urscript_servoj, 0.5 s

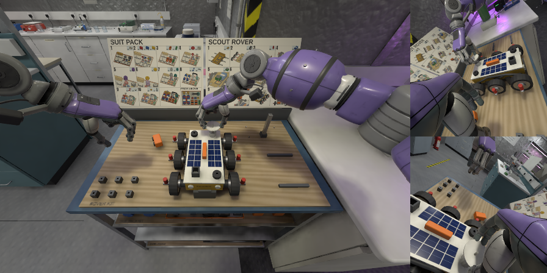R joints 109 30 -84 78 107 -63 -40, 560 -27 991, 0 0 -100, 13 99 0, 43, tips 11 17 124, 24 75 125, 7 76 125, -10 40 61. L joints 83 72 -47 113 100 -70 -24, 452 241 1030, 0 0 -100, -50 87 0, 39, tips 15 -19 124, 24 -74 126, 6 -74 125, -10 -40 66. Torso joints 437. Base. Head 0 45. Camera 165 0 1324, 71 0 -70, 0 -100 0
servoj([1.9104, 0.5270, -1.4575, 1.3634, 1.8701, -1.0949, -0.6968]) # right
rq_move(140) # right
set_thumb([0.011, 0.017, 0.124]) # right
set_index([0.024, 0.075, 0.125]) # right
set_middle([0.007, 0.076, 0.125]) # right
set_ring([-0.010, 0.040, 0.061]) # right
servoj([1.4469, 1.2588, -0.8261, 1.9736, 1.7488, -1.2256, -0.4177]) # left
rq_move(151) # left
set_thumb([0.015, -0.019, 0.124]) # left
set_index([0.024, -0.074, 0.126]) # left
set_middle([0.006, -0.074, 0.125]) # left
set_ring([-0.010, -0.040, 0.066]) # left
set_torso([0.437])
set_base([0.000, 0.000, 0.0000])
set_head([0.0010, 0.7795])

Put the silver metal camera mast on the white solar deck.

servoj([1.9290, 0.5712, -1.4946, 1.4689, 1.7554, -0.9949, -0.4313]) # right
rq_move(176) # right
set_thumb([0.020, 0.025, 0.123]) # right
set_index([0.022, 0.072, 0.124]) # right
set_middle([0.006, 0.072, 0.124]) # right
set_ring([-0.010, 0.042, 0.056]) # right
servoj([1.4472, 1.2580, -0.8266, 1.9732, 1.7479, -1.2261, -0.4174]) # left
rq_move(149) # left
set_thumb([0.016, -0.019, 0.124]) # left
set_base([0.000, 0.000, 0.0003])
